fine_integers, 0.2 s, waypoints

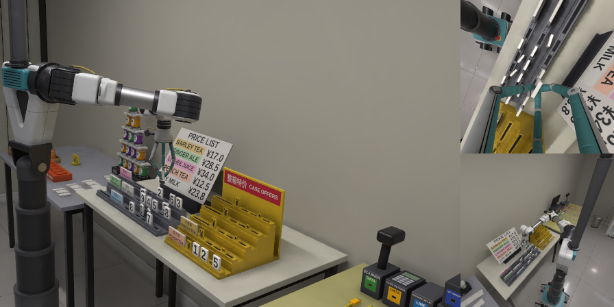R 489 -191 198, 1 1 -100, 96 -26 1, 4, tips 0 -12 199, 6 4 198, -4 4 198. Base. Camera -898 -1525 774, 79 56 -24, 59 -80 6
48886,-19083,19780,24957,19078,150,370,0,-1234,19867,573,400,19775,-391,376,19838,0,0,0

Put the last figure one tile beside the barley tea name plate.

46221,-25952,19652,24948,19079,104,0,0,-214,19542,-441,-284,19369,698,-415,19340,-7,-12,0
